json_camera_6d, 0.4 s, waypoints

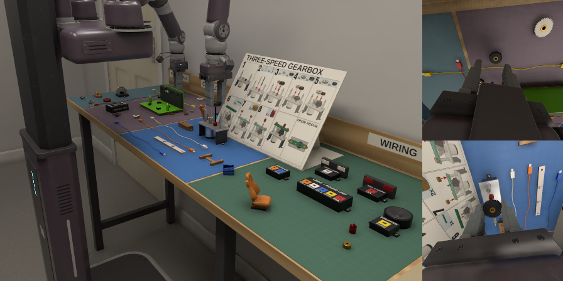R 14 -127 1239, -1 93 36, -81 20 -55, 34. L -156 -257 1797, -1 93 36, 35 34 -88, 43. Base. Camera 464, 1 -93 -36
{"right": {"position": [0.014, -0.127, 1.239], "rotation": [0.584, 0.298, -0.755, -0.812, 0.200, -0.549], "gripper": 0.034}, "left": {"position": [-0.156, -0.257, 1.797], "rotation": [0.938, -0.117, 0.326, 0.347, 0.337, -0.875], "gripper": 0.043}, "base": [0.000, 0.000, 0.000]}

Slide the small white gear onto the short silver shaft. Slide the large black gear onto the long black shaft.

{"right": {"position": [0.014, -0.127, 1.238], "rotation": [0.584, 0.299, -0.755, -0.812, 0.200, -0.549], "gripper": 0.029}, "left": {"position": [-0.156, -0.249, 1.799], "rotation": [0.938, -0.123, 0.326, 0.348, 0.341, -0.873], "gripper": 0.043}, "base": [0.000, 0.000, 0.000]}
